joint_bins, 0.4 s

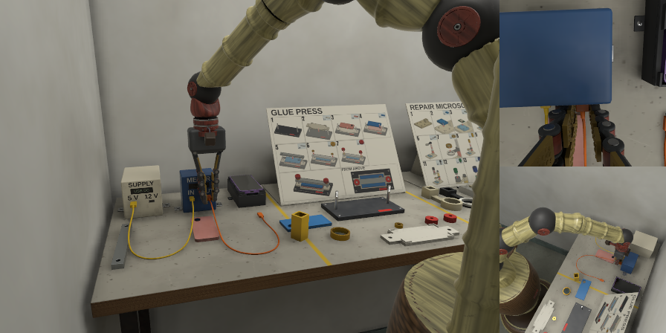R joints -27 34 17 75 0 55 32, 641 310 901, -1 0 -100, -9 -100 0, 15. Torso joints 164. Camera -235 524 1235, 90 -34 -28, -35 -94 0

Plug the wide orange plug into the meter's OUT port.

128 128 128 128 128 128 128 0 128
